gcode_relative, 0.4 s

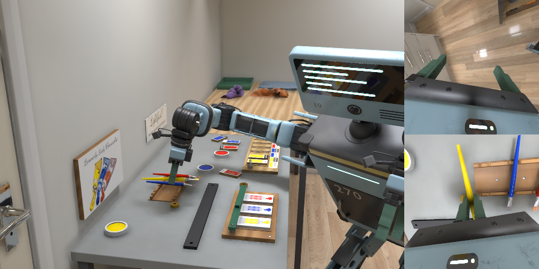R 528 -444 87, 21 -13 -97, -65 -76 -4, 11. L 447 257 174, 40 1 -92, -90 -17 -40, 110. Base. Camera 1233 638 644, -58 -76 -30, -79 61 -1

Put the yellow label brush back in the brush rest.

T1 G91 G1 X-3.5 Y-37.4 Z-35.7 A-1.2 B1.6 C-7.5 S0.2
